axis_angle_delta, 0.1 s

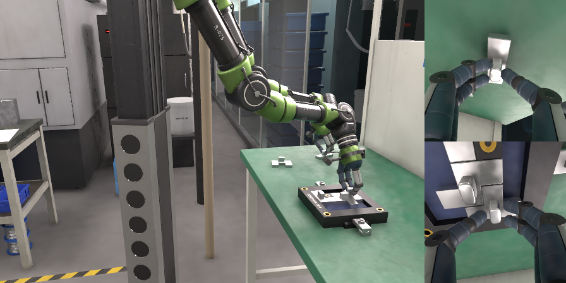R 566 13 57, 13 14 -98, -30 95 9, 22, tips 0 -20 144, 12 19 146, -12 19 146. L 543 462 34, 26 12 -96, -63 78 -8, 14, tips 0 16 145, 12 -15 146, -12 -15 146. Base. Camera 310 -1100 549, -17 94 -29, 99 17 -2

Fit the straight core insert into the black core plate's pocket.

right position: -0.8 -0.4 2.6; rotation: 0.33 -0.55 0.76 0.7; gripper: 2.8; thumb: 0.0 -0.2 0.1; index: 0.0 0.3 0.0; middle: 0.0 0.2 0.0
left position: -0.1 0.0 0.0; gripper: 0.0; thumb: 0.0 -1.3 -0.4; index: 0.0 1.1 -0.3; middle: 0.0 1.0 -0.3
base: 0.0 0.0 0.0
